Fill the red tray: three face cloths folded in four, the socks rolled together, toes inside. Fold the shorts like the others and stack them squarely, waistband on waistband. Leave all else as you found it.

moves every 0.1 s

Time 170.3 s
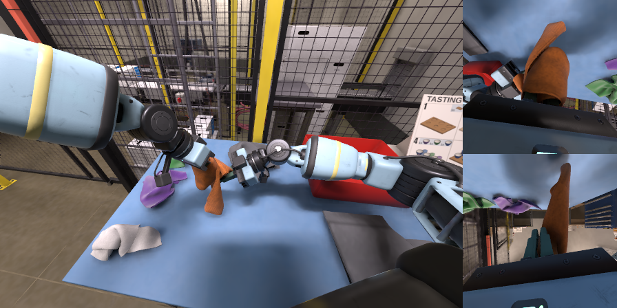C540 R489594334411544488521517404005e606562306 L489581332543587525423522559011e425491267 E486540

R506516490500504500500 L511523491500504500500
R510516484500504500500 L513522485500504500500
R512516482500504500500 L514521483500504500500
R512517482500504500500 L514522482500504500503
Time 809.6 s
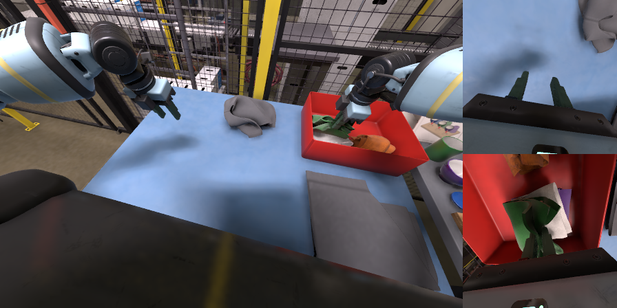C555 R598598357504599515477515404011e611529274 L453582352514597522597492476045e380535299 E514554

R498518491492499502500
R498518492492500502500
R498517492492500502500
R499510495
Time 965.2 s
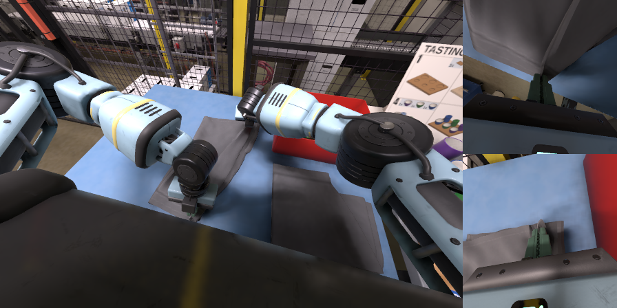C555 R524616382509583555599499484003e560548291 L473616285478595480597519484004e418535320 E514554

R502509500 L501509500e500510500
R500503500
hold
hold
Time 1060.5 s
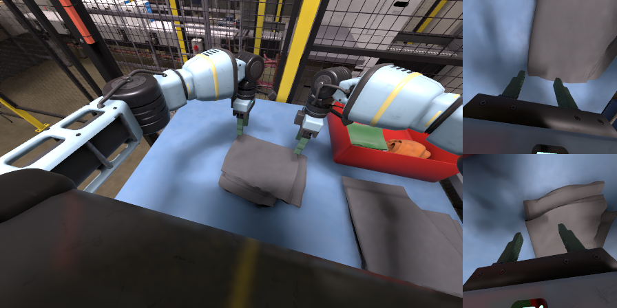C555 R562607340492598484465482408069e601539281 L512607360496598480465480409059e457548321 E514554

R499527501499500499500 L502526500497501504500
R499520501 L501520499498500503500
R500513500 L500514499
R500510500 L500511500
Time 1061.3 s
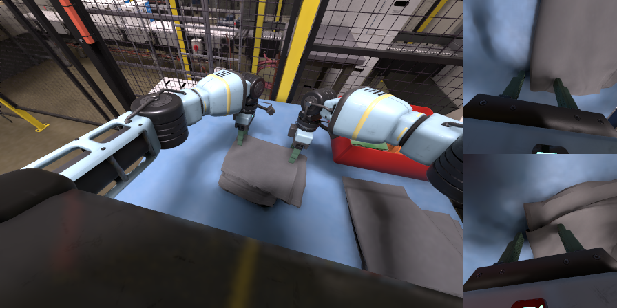C555 R562621340493598483464481408069e598546282 L513620360491597477465476409059e466554317 E514554

hold
hold
hold
R500500499498500500493 L500501499499500500494
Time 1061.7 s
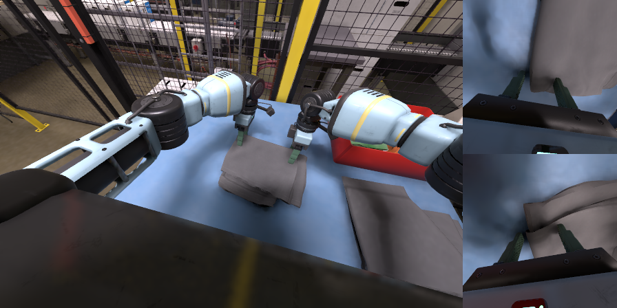C555 R562621340493598482464481408069e598547283 L513621360491597478465476409058e466554317 E514554

R499500497497500501485 L499501498497500501488
R498500496497500501500 L499501497497500501500
R499500496497500501490 L499500496497500501490
R498500496497500501490 L499501496497500501490
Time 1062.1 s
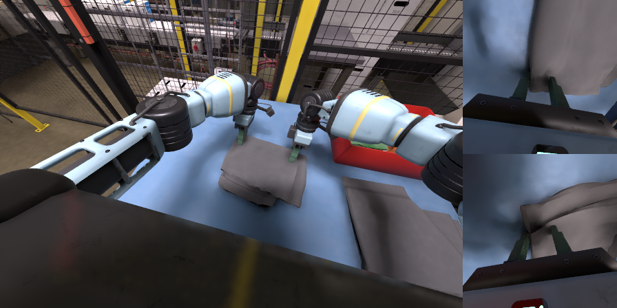C555 R561621338491597478465476410044e597547283 L512621359490596473466471411037e469555316 E514554

R498500496497500501493 L499500497497500501497
R498500496497500501500 L499500497497500501500
R499500497497500502490 L499501498498500501494
R499500497497500502500 L499501497498500501500
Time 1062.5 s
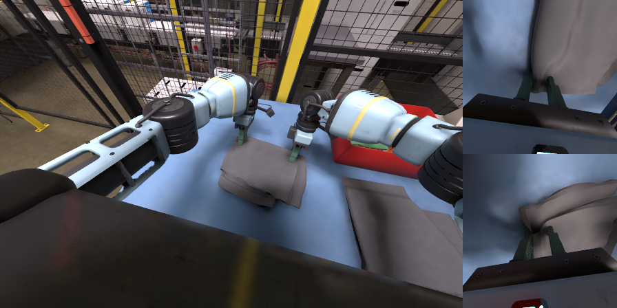C555 R561621337489596473465471411031e596548283 L512621358488595470466468412029e472555314 E514554

R499500497496500501493 L498500498498500501494
R498501497496500501500 L499500498498500501500
R498501497497500501490 L499500498498500501490
R499500497497500501490 L499501498498500501490
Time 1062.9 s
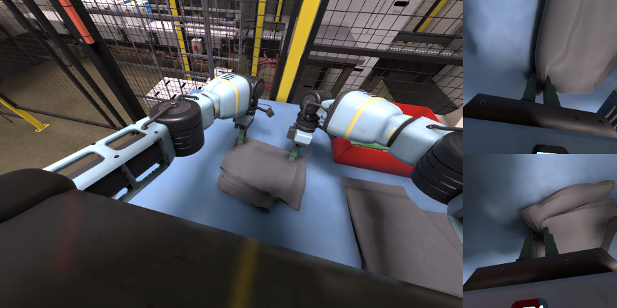C555 R560621336488594469466466412016e595549284 L512621357487593467467464413014e476555312 E514554

R500500498498500501492 L499501498499500500493
R500501498499500501492 L499501498500501500493
R500502498499500500494 L498502499500500501495
R500501498498500500494 L499502499499500501495
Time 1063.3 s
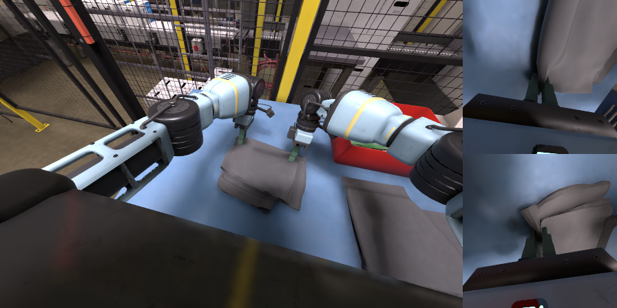C555 R560620335486593467466464413010e595549284 L512620356487593466467463413009e475555313 E514554

R500502498498500500495 L499502498
R500502499
hold
hold
hold
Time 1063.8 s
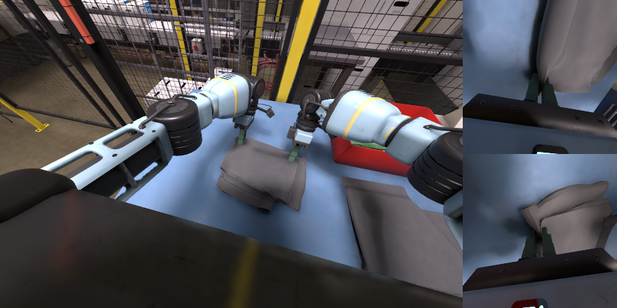C555 R560620335486593465466463414010e594550284 L511620356487593465466463414008e474555313 E514554

hold
hold
R500498499 L500499500
R500494499501500499500 L499495500501500500500
R501492499502500499500 L499493500502500499500
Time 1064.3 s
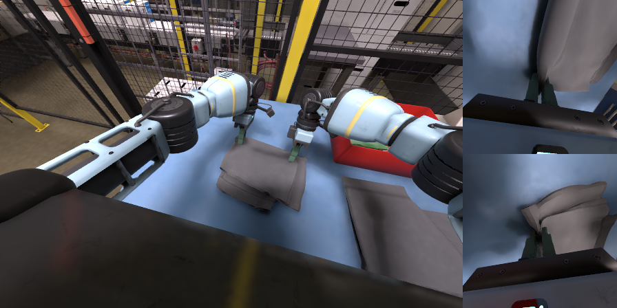C555 R560619334487593466466464413010e595549284 L511619355486593466466464413008e472555314 E514554

R500491498 L500491499
R500491498501500500500 L500491499501500499500e487493507
R500490499502501499500e506489499 L500490498502501499500
R500485497503500499500 L499485496503500499500
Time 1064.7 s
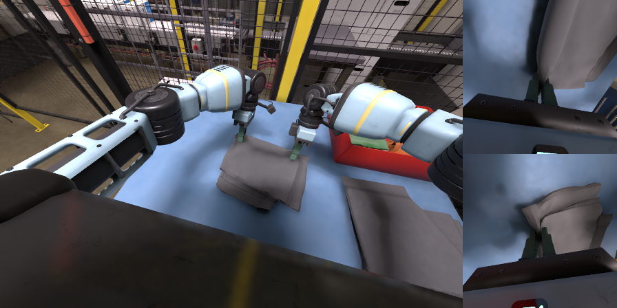C555 R559614333488594469465467412010e598545283 L511614354488594469465467412008e464552318 E514554

R499480494505500498500 L498480494504500498500
R499479492505500498500 L497478492505500498500
R499478492505500498500 L497478492505499498500
R498478492505499498500 L497478492505499498500
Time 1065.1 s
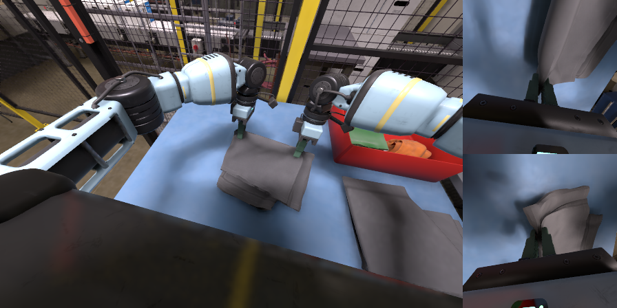C555 R559605330491597477465475410010e604538280 L510604351491597477465475410008e452548321 E514554

R498478492506499498500 L497478492505500498500
R499476492505499498500 L497476490505500498500
R499475491505499498500 L498474489505499498500
R498475491505499498500 L497475489505498498500e481484501
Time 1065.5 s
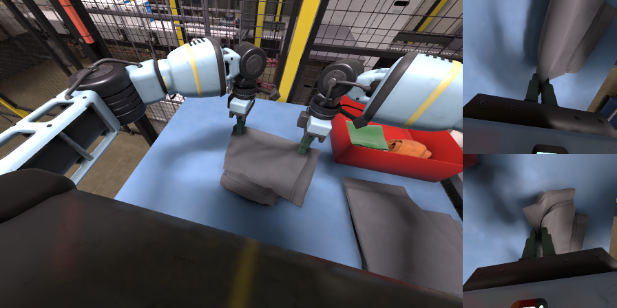C555 R558594327494599485466484407010e609531276 L509594347494599485465484408008e443543323 E514554

R498475491505499498500 L496475490505499498500
R498474491505499498500 L496474490505499498500
R499475490505499498500 L497475489505499498500
R499474490505499498500 L497475489505499498500
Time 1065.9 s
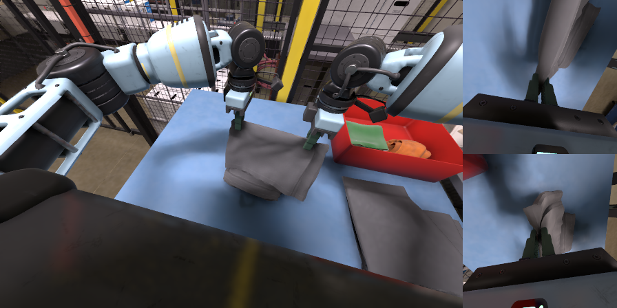C555 R557583323497600494467493406009e613524272 L508583342498600493466493406008e437537323 E514554

R499474491505499498500 L496474490505499498500
R499473496506498497500e502481492 L497472493506498498500e494493500
R500471500507498497500e501480493 L498470497508498498500e492481498
R501470501508498497500e503482491 L499470498508498498500
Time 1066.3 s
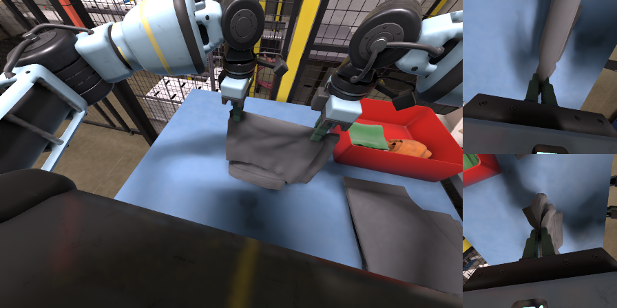C555 R557570321501600504469504405009e614517269 L507570339501600504469505405008e432531322 E514555

R501469502509498497500 L500468498509498497500
R501471502508498497500 L499471498508497497500
R501470503508498497500 L498470500508497497500
R502476506508498498500 L500477504507498498500
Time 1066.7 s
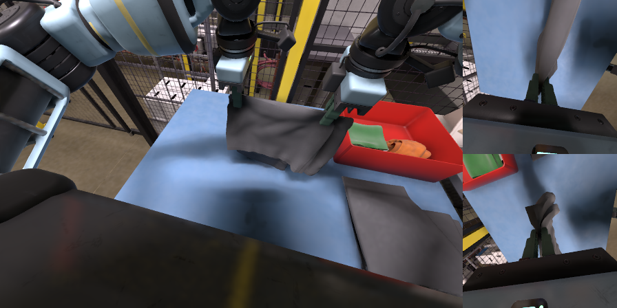C555 R557558322505598517472517406009e615510266 L507558339506598517473517405008e430523321 E514554

R503483510506498498500 L502483508507499499500
R504486512505499498500 L503486510506499499500
R504486512506499499500 L502486510506499499500
R503486512506499499500 L502486510506499499500
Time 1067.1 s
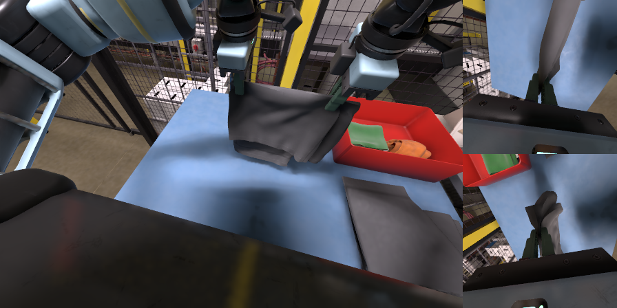C555 R559551327506597525475526407009e614507265 L508551343507597525475526407008e430520320 E514554

R503485512506499498500 L502485510506499498500
R503485512506499498500 L502485510506499498500
R503487511505499499500 L502487510505499499500
R502492507503499499500 L502492506503499499500
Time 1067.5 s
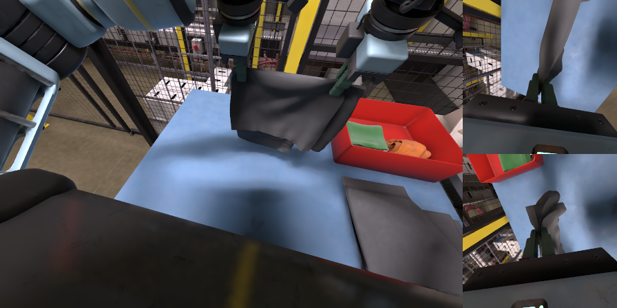C555 R560545332508594532477534409009e613505265 L509546347508594533476534409008e431517320 E514554

hold
hold
hold
hold
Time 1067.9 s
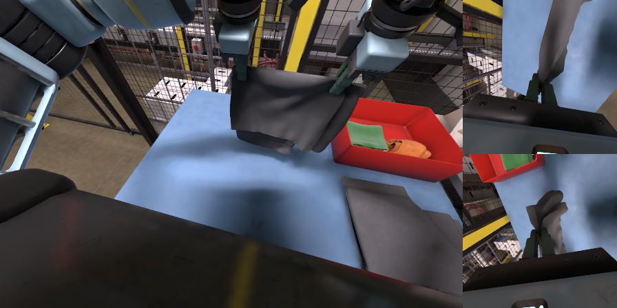C555 R560545333509594533477534409009e613505265 L509545347509594533477534409008e431517320 E514554

hold
hold
hold
hold
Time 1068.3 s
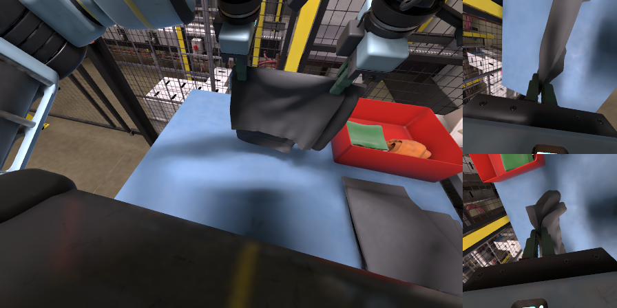C555 R560545333508594533477534409009e613505265 L509545347509594533477534409008e431517320 E514554

hold
hold
hold
hold
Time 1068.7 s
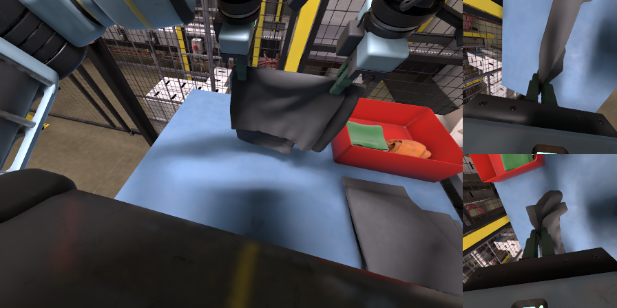C555 R560545333508594533477534409009e613505265 L509545347509594533477534409008e431517320 E514554

hold
hold
hold
hold
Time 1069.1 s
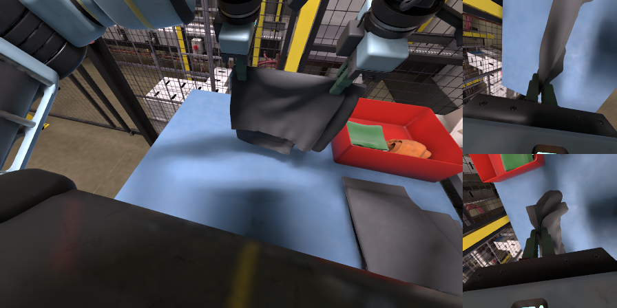C555 R560545333508594533477534409009e613505265 L509545347509594533477534409008e431517320 E514554

hold
hold
hold
hold
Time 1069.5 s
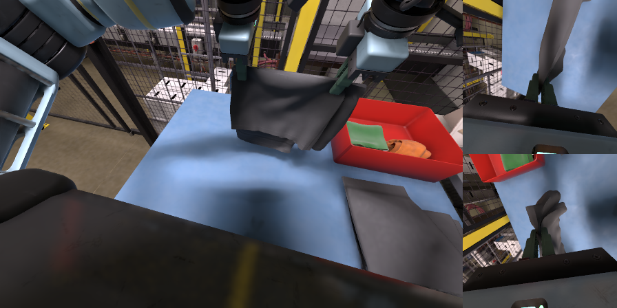C555 R560545333508594533477534409009e613505265 L509545347509594533477534409008e431517320 E514554

hold
hold
hold
hold
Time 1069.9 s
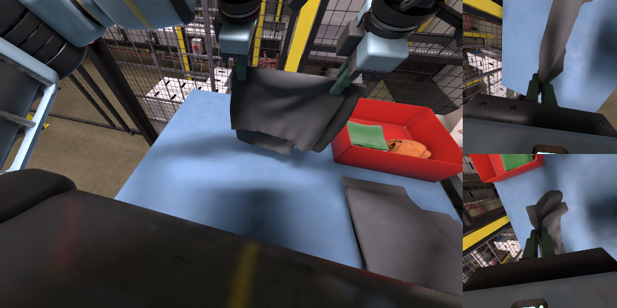C555 R560545333508594533477534409009e613505265 L509545347509594533477534409008e431517320 E514554

hold
hold
hold
hold
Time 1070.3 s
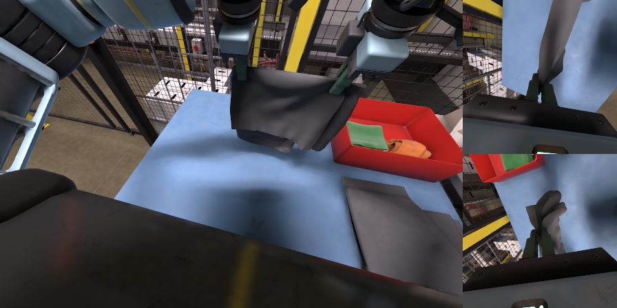C555 R560545333508594533477534409009e613505265 L509545347509594533477534409008e431517320 E514554

hold
hold
hold
hold
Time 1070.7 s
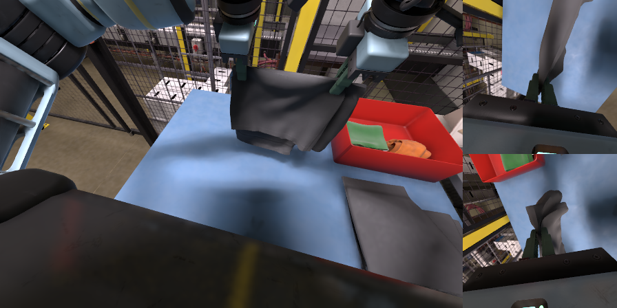C555 R560545333508594533477534409009e613505265 L509545347509594533477534409008e431517320 E514554

hold
hold
hold
hold
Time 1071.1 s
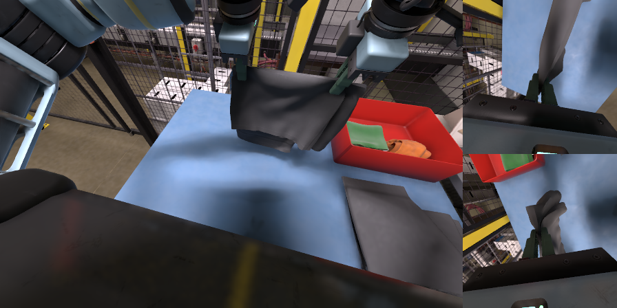C555 R560545333508594533477534409009e613505265 L509545347509594533477534409008e431517320 E514554

hold
hold
hold
hold
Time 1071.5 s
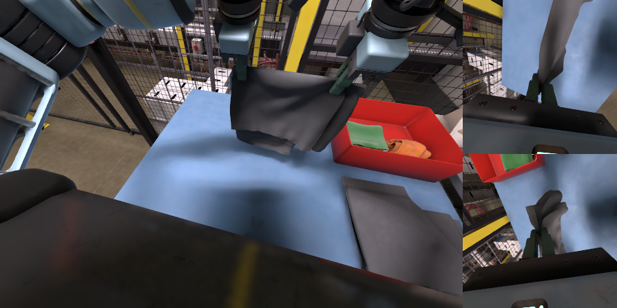C555 R560545333508594533477534409009e613505265 L509545347509594533477534409008e431517320 E514554

hold
B499499500
B499496500
B498493500
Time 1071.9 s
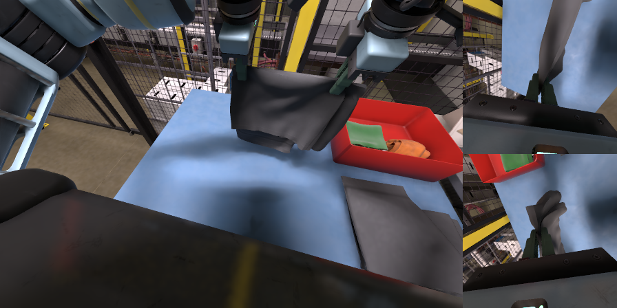C555 R560545333509594533477534409009e613505265 L509545347509594533477534409008e431517320 E514554

B497490500
B496487500
B495484500
L500499500 B494481500
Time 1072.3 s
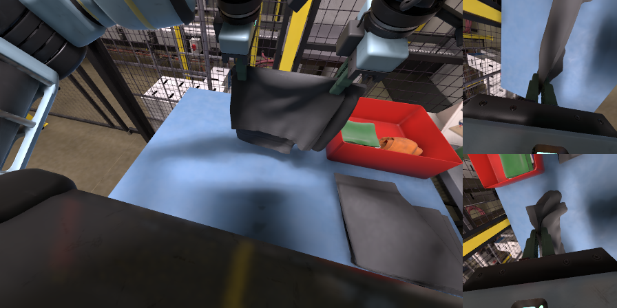C555 R560545333509594533477534409009e612505265 L509545347509594533477534409008e431517320 E514554

B493478500
B492475500
B491473500
B491471500
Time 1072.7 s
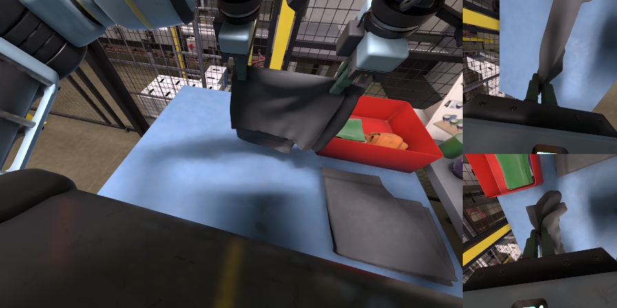C555 R560545333509594533477534409009e611505265 L509545347509594533477534409008e430517321 E514554

B491469500
R501500500 B490467500
B489466500
B489464500
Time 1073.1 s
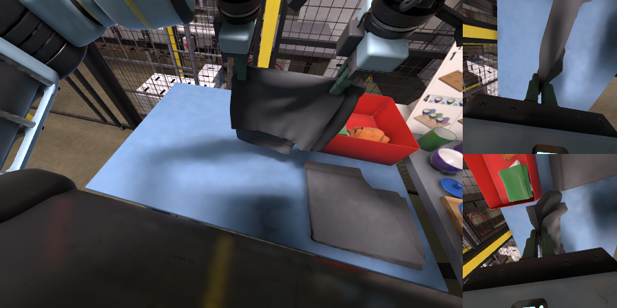C555 R560545333508594533477534409009e611505266 L509545347509594533477534409008e429517321 E514554

B488463500
B488462500
B488462500
B488462500
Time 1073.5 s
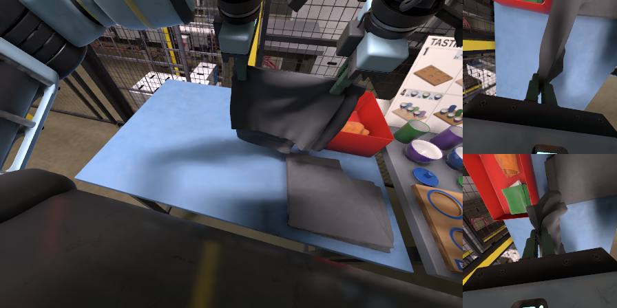C555 R560545333508594533477534409009e611505266 L509545347509594533477534409008e429517321 E514554

B488461500
B488461500
B488462500
B489463500
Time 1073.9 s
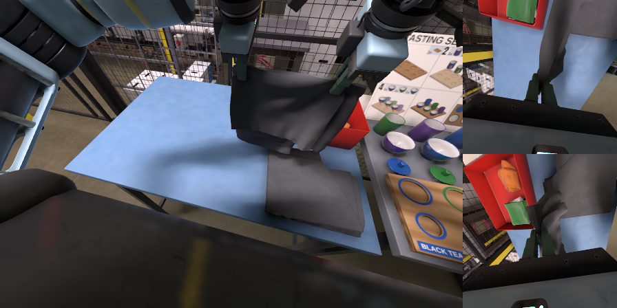C555 R560545333508594533477534409009e611505266 L509545347509594533477534409008e429517321 E514554

B489464500
B489466500
B490467500
B490469500
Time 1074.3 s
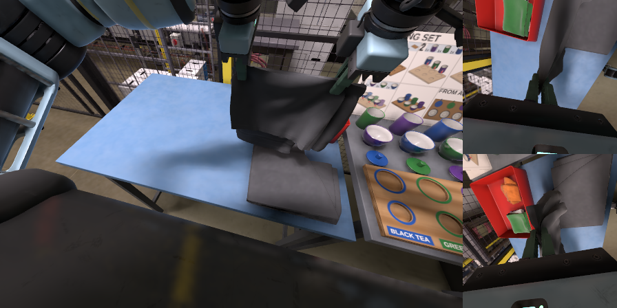C555 R560545333508594533477534409009e611505266 L509545347509594533477534409008e430517321 E514554

B491471500
B492473500
B492475500
B493478500
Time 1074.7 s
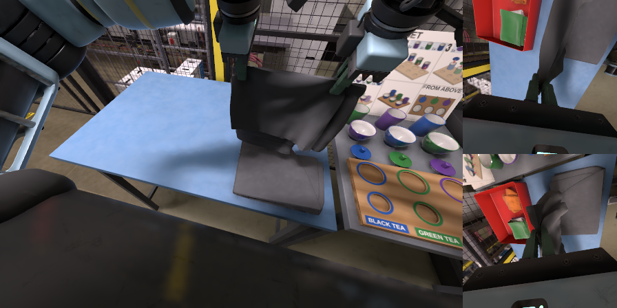C555 R560545333508594533477534409009e612505265 L509545347509594533477534409008e430517321 E514554

B494481501
B495484500
B496487500
B497490500
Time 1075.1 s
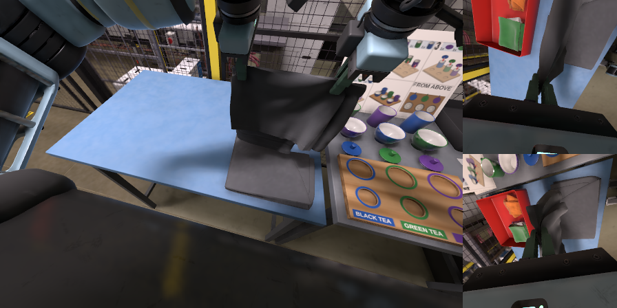C555 R560545333508594533477534409009e612505265 L509545347509594533477534409008e431517320 E514554

B498493500
B499496500
hold
hold
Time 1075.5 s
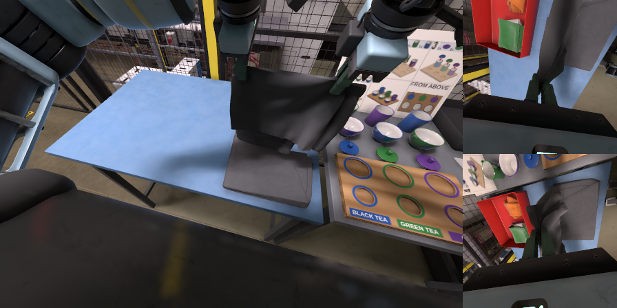C555 R560545333508594533477534409009e613505265 L509545347509594533477534409008e431517320 E514554

hold
R502502511502499500500 L501502510502499500500
R503503523504499499500 L503504520504498499500
R504505528504499499500 L503505524505498499500
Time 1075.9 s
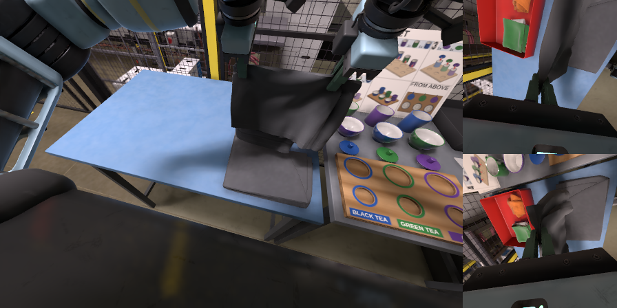C555 R561546339509593536478537410009e612506266 L509546353509593536479537410008e432517320 E514554

R503504528505498499500 L502504525505499499500
R503503527506498499500 L502504524505499499500
R504504527505498499500 L502504523505498499500
R504504527505498499500 L503504523505498499500
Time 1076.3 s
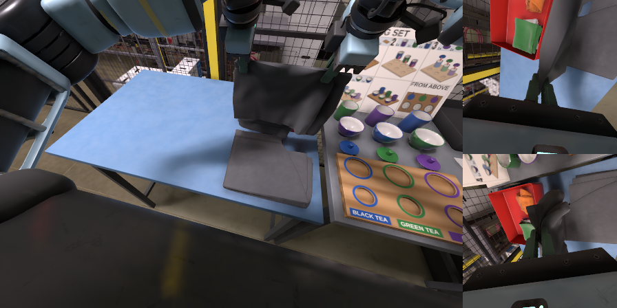C555 R562548351509590542481543412009e609509270 L510548363509590543481544412008e434519321 E514554

R503504526505499499500 L502504523505498499500
R503505521504499499500 L502505519504499499500
R503506515503499499500 L502506514
R503507513 L502507513502500500500e502501500
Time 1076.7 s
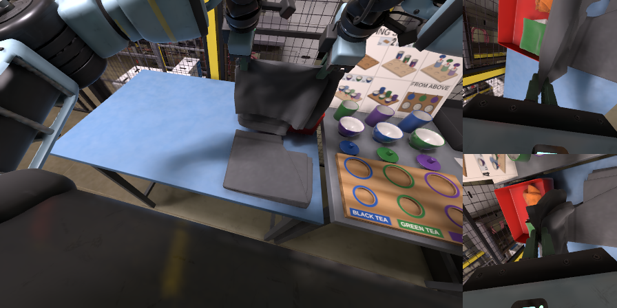C555 R563551360509588547483548414009e606511273 L512551371510588546483547414008e436521321 E514554

R503507513502500500500 L503507513502499500500
R503506513 L503506513502499499500
R502507511502500499500 L502508512502500499500
R501508506 L500507506
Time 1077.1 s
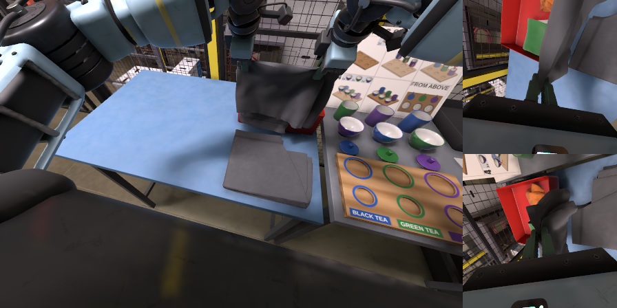C555 R564555365510587549484550415009e604514275 L512555377510587548483549415008e437523321 E514554

R500508500 L500508499
R500507496 L500508496
R500508496 L499508496
R499508497 L499508497
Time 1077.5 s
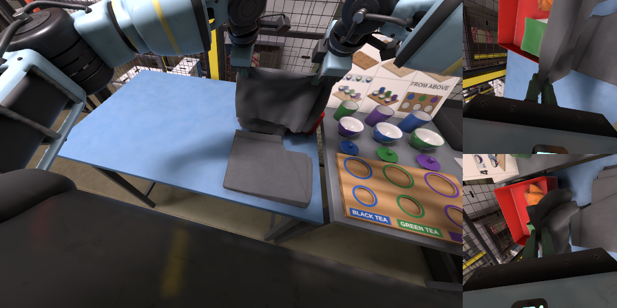C555 R564558364510587549484550415009e605516275 L512558375510587549483550415008e436525322 E514554

R499508497 L499508497
R499509494e504499497 L498509495501500500500
R499510492501500500500 L498510492
R499509491502500500500 L498510491501500500500
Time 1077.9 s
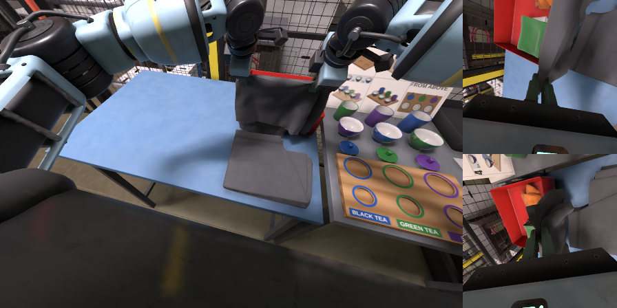C555 R564563361510586550484551415009e607516275 L512563373510586550483551415008e434527322 E514554

R499511490 L498510491501500500500
R498510491501500500500 L498510491
R498510491 L498510491501500500500
R498510491501500500500 L498510491502500500500
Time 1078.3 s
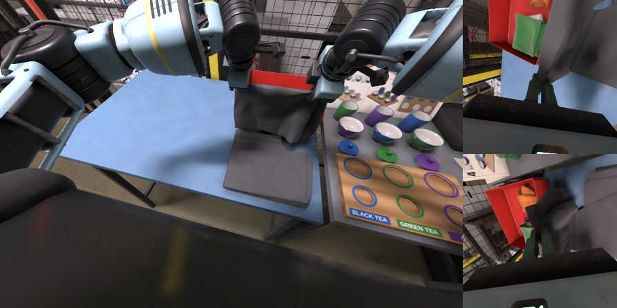C555 R563568357510585551484552416009e610518273 L511568369510585551483552416008e432529322 E514554

R499509491 L498509491
R499505494501500500500 L499505495
R500501498
hold
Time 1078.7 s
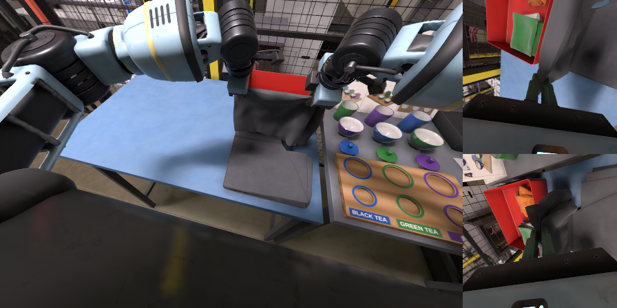C555 R563570355510585552484553417009e611519272 L511570367510585552483553417008e431531322 E514554

hold
hold
hold
hold
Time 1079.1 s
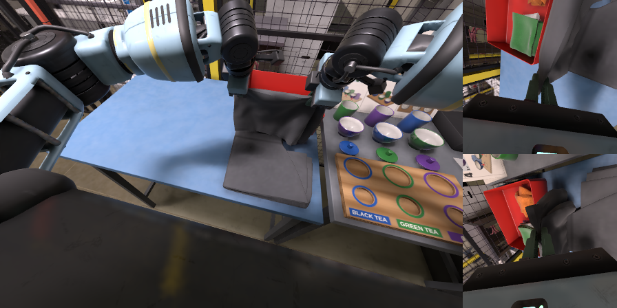C555 R563570355510585552484553417009e611519272 L511570367510585551483552417008e431531322 E514554

hold
hold
hold
hold
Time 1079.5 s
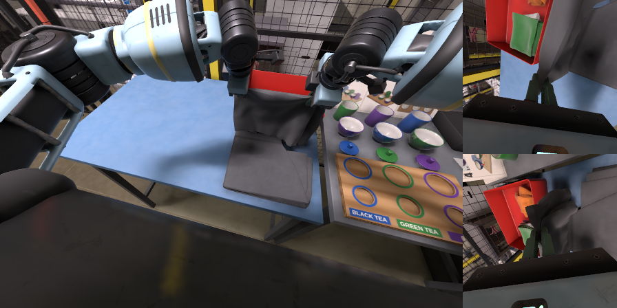C555 R563570355510585552484553417009e611519272 L511570367510585551483552417008e431531322 E514554

hold
hold
hold
hold
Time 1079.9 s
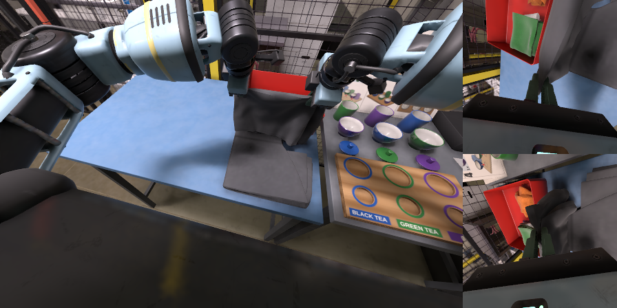C555 R563570355510585552484553417009e611519272 L511570367510585551483552417008e431531322 E514554

hold
hold
hold
hold
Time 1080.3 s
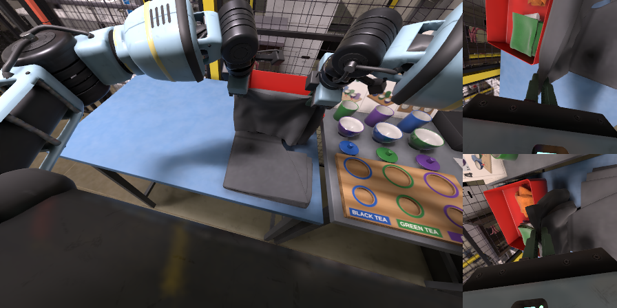C555 R563570355510585552484553417009e611519272 L511570367510585551483552417008e431531322 E514554

hold
hold
hold
hold
R499504495 L499504495501499499500
